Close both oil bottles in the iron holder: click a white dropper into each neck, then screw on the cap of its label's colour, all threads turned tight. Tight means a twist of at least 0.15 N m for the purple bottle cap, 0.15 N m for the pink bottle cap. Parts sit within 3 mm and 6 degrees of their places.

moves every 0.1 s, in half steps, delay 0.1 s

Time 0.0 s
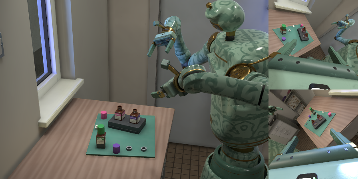C525 R531645657461551424432539562110e583680717 L529632533469548582576460552110e614612465

hold
B500498496
B499493484
R500500502 L500498502 B498486468
B496479453
B495473442
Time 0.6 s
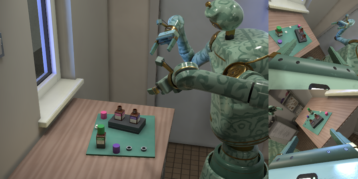C525 R535645667456551426436539566110e589680722 L525632544474548584579460547110e608612469

B495470434
B494468430
B494468429
B494470433
B495473440
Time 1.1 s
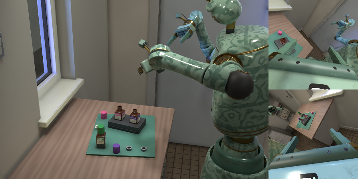C525 R563645709437551441456540581110e632680748 L520632593498548588589460524110e577612500

B496478452
B498484465
B499491481
R500498496
hold
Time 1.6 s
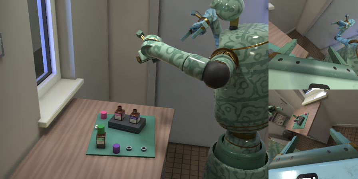C525 R577645723431551448465540585110e650680754 L522632613508548587591460514110e568612514

hold
hold
hold
L479522492496496500500
L456546485492492501495
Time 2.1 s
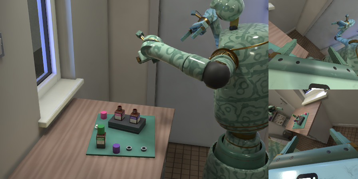C525 R577645723431551448465540585110e650680754 L521632612507548587591460514110e569612513

L439564478488488503500
L433572475482484504481
L429574473478480504500
L427576472475478507484
L427576472475476507500
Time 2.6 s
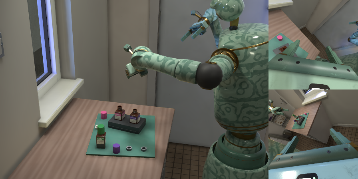C525 R577645723431551448465539585110e650680754 L502653605493563578588468534075e561614516

L427576472475474507483
L426574470473474507500
L428574469473476507485
L433568471475478507500
L437564475477480507491e465584508
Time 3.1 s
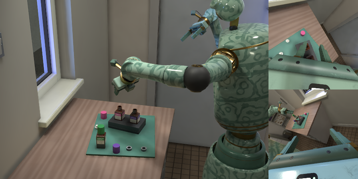C525 R577645723431551448465539585110e650680754 L483673597475578557580483558043e552620519

L436564471479478506500e467648516
L430568467481476506500e471652527
L431566471481478506500e472610537
L435568477482484504500
L444562480488490503500
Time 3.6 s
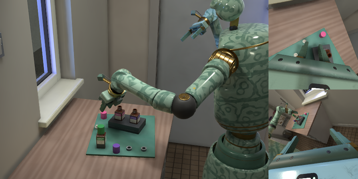C525 R577645723431551448465539585110e650680754 L466691590464585538569497573034e544651526

L458552484
L475534491498498502500
L490514497
hold
hold
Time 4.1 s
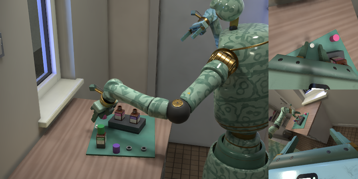C525 R577645723431551448465539585110e650680754 L460699588462586535567500574034e542656530

hold
hold
hold
L500496498
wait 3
L498516504500500500491
L495532507500500500481
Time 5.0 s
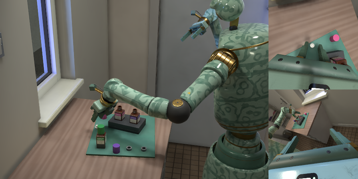C525 R577645723431551448465539585110e650680754 L459699588462586535567500574033e542656530

L495538507
L496532504
L500524500
L500518500
hold
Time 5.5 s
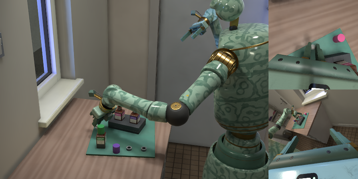C525 R577645723431551448465539585110e650680754 L458708589462586535567500574015e542661533

L500502500
L500500500500500500485
hold
hold
hold
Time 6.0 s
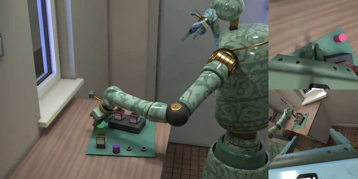C525 R577645723431551448465539585110e650680754 L458709589462586535567500574009e541661533

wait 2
L506466499500496500500
L514432500500494500500
L527406505500492500500
L541400508500488500500
L559410510500486500500
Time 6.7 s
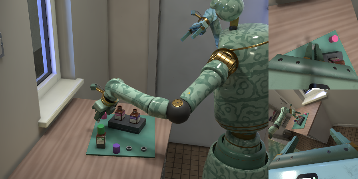C525 R577645723431551448465539585110e650680754 L462694590460586533563500578009e543651528

L578426512500486498500
L592450516500488498500
L599470520500490498500
L589488521
L570498515502498498500
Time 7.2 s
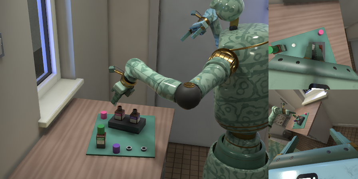C525 R577645722431551448465540585110e650680754 L481679593456586527554501584009e549631520

L539502508
L514500502
hold
hold
L483500510
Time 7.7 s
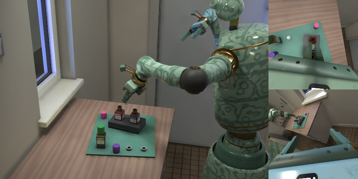C525 R577645723431551448465540585110e650680754 L491679595456586527553500585009e552620519

L468502518
L467510516e472642519
L475514513e480592522
L487512509
L496514504
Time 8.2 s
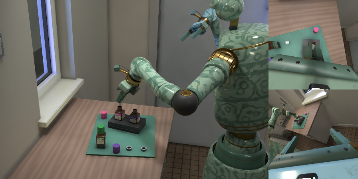C525 R577645722431551448465539585110e650680754 L484681599457586528553500585009e547643522

L500510500
L500504500
hold
hold
L500502500
L500506500
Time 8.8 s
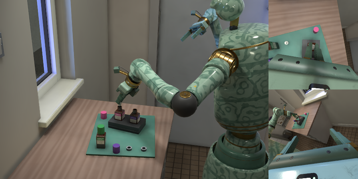C525 R577645723431551448465539585110e650680754 L484683599457586527553500585009e546645523

L500512500
L502512500
hold
hold
L500500500
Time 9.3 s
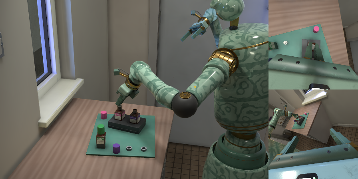C525 R577645723431551448465539585110e650680754 L484686599456586527553500585009e546646523

hold
hold
L502504500
L502510500
L500514498
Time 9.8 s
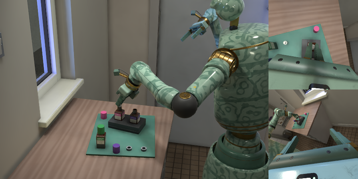C525 R577645723431551448465539585110e650680754 L484686599456586528553500585009e546646523

L500518498
L500524498
L500530498
L502532498
hold
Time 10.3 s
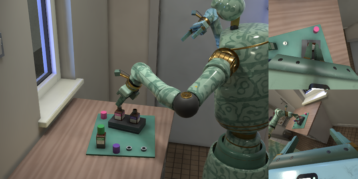C525 R578645723431551448465539585110e650680754 L484687599454584528553501585010e547646523

hold
L500538498
L500542498
L500544498
hold
hold
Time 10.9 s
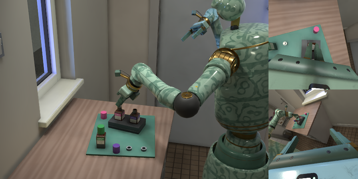C525 R578645723431551448465539585110e650680754 L484687599454584529554501584009e547646523

L502524498
L502506498
L500502498
L500500500500500498515
hold
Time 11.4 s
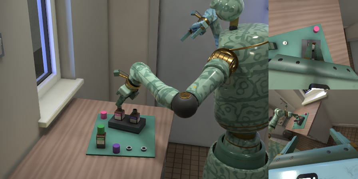C525 R577645723431551448465540585110e650680754 L484687599456586528553500584009e547646523

hold
hold
hold
hold
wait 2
L492478483500488498500
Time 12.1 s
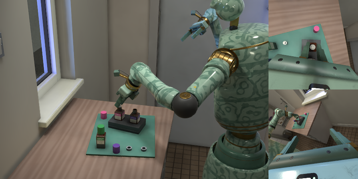C525 R577645723431551448465539585110e650680754 L484687599456586528553500585024e547646523

L482462464500476498503
L475476450498468498500
L472502445498466498505
L470520447500462498500
L474526448500462500508
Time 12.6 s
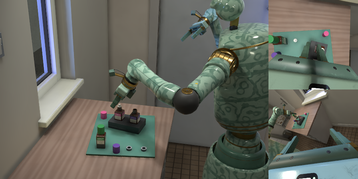C525 R577645723431551448465539585110e650680754 L477684587452586514528500596024e547641522

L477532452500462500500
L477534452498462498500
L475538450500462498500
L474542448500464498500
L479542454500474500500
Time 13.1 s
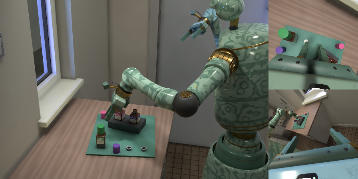C525 R577645723431551448465540585110e650680754 L471693575451587499496499600032e547645522

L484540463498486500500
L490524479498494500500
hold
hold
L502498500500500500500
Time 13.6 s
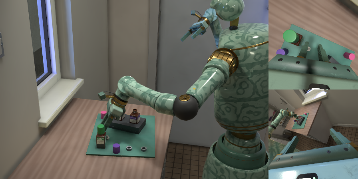C525 R577645723431551448465539585110e650680754 L468699569451587493486500599032e547648523

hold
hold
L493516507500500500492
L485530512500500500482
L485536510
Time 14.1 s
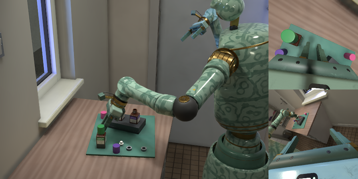C525 R577645723431551448465539585110e650680754 L467702570452587493486500599015e547650524

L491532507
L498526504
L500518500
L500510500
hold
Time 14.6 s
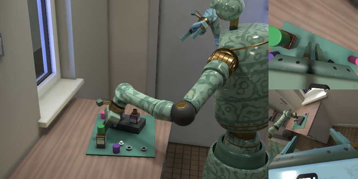C525 R577645723431551448465539585110e650680754 L465709571452587493486500599014e546657527

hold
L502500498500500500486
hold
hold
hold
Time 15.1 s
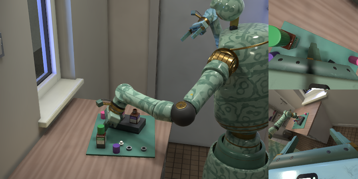C525 R577645723431551448465539585110e650680754 L465709571452587493486500599000e546657527

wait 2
L506474501500500500512
L514452500500500500538
L528452501
L536466502
L526482501
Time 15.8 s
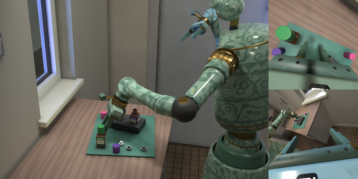C525 R577645723431551448465539585110e650680754 L470700571451587493486500599038e547649523

hold
hold
hold
L511482489500508500500
L524468481500518500497e510350477
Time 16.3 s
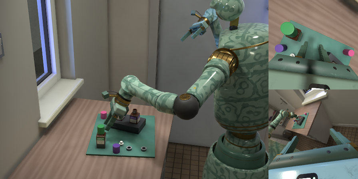C525 R577645723431551448465540585110e650680754 L472698570451587494488500599038e549643521

L537474472500526498500e517298492
L548488459502530496500
L553500448502532496500
L553508446502530498500
L544518457502522498500
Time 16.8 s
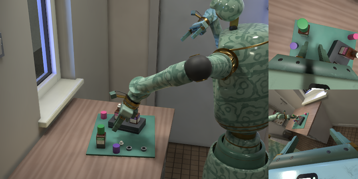C525 R577645723431551448465539585110e650680754 L484696559453588507515500599035e557606520

L531526473500514500500
L515520486
L505508493
L502500498500500498500
hold
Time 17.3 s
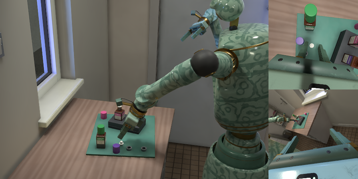C525 R577645723431551448465540585110e650680754 L488700555454588510521500598035e559604520

hold
hold
hold
L496516500500500500490
L494532499500500500480
L494536499
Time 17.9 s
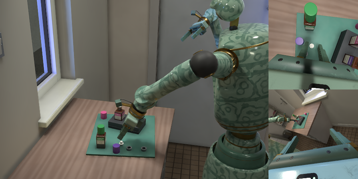C525 R577645723431551448465539585110e650680754 L487703555454588510521500598015e558607520

L498530498
L500522500
L500516500
L500508500
hold
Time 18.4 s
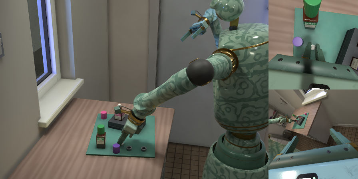C525 R577645723431551448465539585110e650680754 L487708555454588510521500598015e556612519

hold
L500502500500500500485
hold
hold
hold
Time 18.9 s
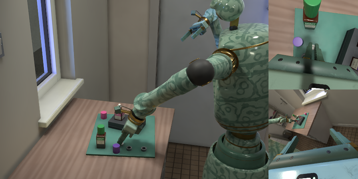C525 R577645723431551448465540585110e650680754 L487708555454588510521500598009e556612519

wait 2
L507472507500508500500
L514442521500518500500
L529430547500528500500
L543438568500536500500e514434523
L548444575502540500500
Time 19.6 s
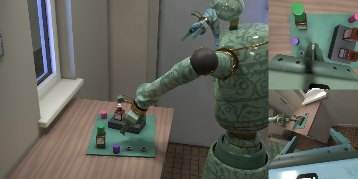C525 R577645723431551448465539585110e650680754 L492696564456588518539501592009e560600522

L550446575502540500500
L551446577500538500500
L551446577500536500500
L543454566502524498500
L533466549502512498500
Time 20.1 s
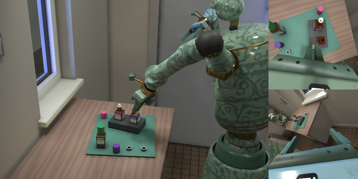C525 R577645723431551448465539585110e650680754 L504682584464588530565501576009e564588527

L519482528
L507494509500502500500
hold
hold
L500498500
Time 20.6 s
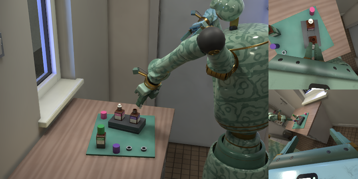C525 R577645723431551448465539585110e650680754 L507680587465588531567500574009e565587528

L498498502
L487500513
L476502523
L474506523
L478510518
L489514509
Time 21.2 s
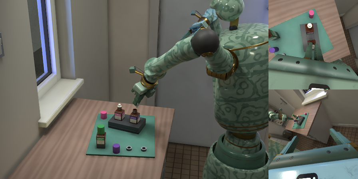C525 R577645723431551448465540585110e650680754 L502681591465588531567500574009e558590529

L496514504
L500508500
hold
hold
hold
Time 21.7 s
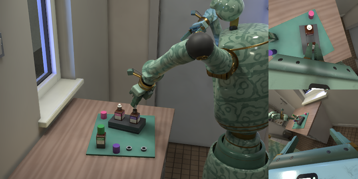C525 R577645723431551448465539585110e650680754 L501683592465588531567500574009e556592529

L500504500
L500508500
L500510500
L502510500e494504501
L502506500e496500502
Le498500502
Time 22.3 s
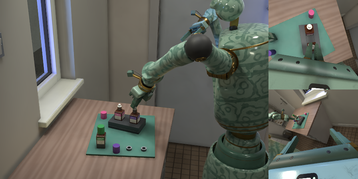C525 R577645723431551448465539585110e650680754 L501685592465588531567500574009e555593528

L500500500
hold
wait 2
L502504500
L502510500
L500514498
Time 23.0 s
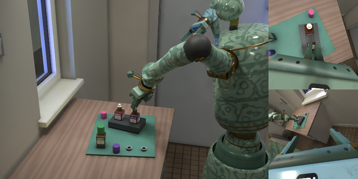C525 R577645723431551448465539585110e650680754 L501686592465588531567500574009e554594528

L500518498
L500522498
L500528498
L500534498
L500538498
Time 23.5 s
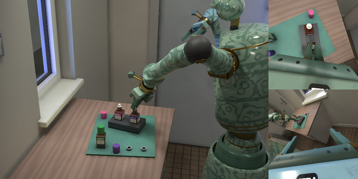C525 R578645723431551448465539585110e650680754 L501687592463587532567502574009e554595528

L500538498
hold
hold
L500520498
L500506498
L500502498e497490508
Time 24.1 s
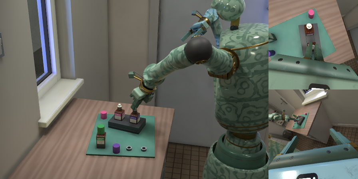C525 R578645723431551448465540585110e650680754 L501687592463587532567502574009e554595528

L500500498500500498515e497492506
hold
hold
hold
hold
